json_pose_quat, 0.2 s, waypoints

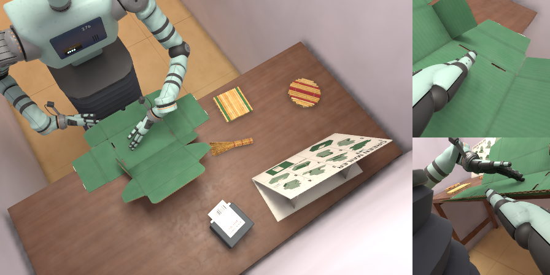R 194 -96 785, -33 88 -35, 93 37 6, 25, tips 46 87 63, 22 120 82, 4 129 86. L 362 4 810, -65 -46 -61, -72 62 31, 25, tips 47 -88 62, 22 -120 82, 8 -130 84. Base. Camera 959 -75 2051, -29 23 -93, 56 83 3
{"right": {"position": [0.194, -0.096, 0.785], "rotation": [0.458, -0.445, -0.689, -0.343], "gripper": 0.025, "thumb": [0.046, 0.087, 0.063], "index": [0.022, 0.120, 0.082], "middle": [0.004, 0.129, 0.086]}, "left": {"position": [0.362, 0.004, 0.810], "rotation": [0.442, 0.436, -0.783, 0.045], "gripper": 0.025, "thumb": [0.047, -0.088, 0.062], "index": [0.022, -0.120, 0.082], "middle": [0.008, -0.130, 0.084]}, "base": [0.000, 0.000, 0.000]}

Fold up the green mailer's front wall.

{"right": {"position": [0.215, -0.100, 0.816], "rotation": [0.476, -0.430, -0.697, -0.320], "gripper": 0.024, "thumb": [0.047, 0.087, 0.063]}, "left": {"position": [0.360, 0.005, 0.803], "rotation": [0.455, 0.447, -0.770, 0.020], "gripper": 0.010, "middle": [-0.022, -0.117, 0.092]}}
